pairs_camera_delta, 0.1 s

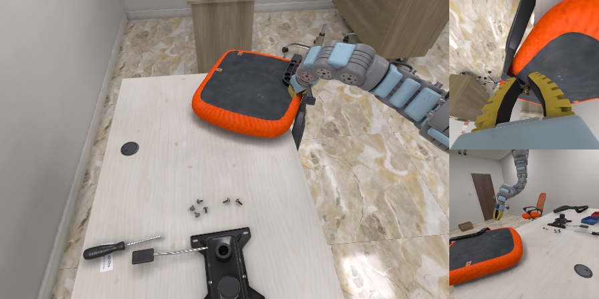R 276 -216 1053, 5 17 98, -91 41 -2, 16. Base. Camera 854, -2 -63 -78

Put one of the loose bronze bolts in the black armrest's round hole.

position x=+1 y=-13 z=+7 rotation rx=+1.7 ry=-0.6 rz=-13.2 grip=-3 | base forward=+0 left=+0 turn_left=+0.0
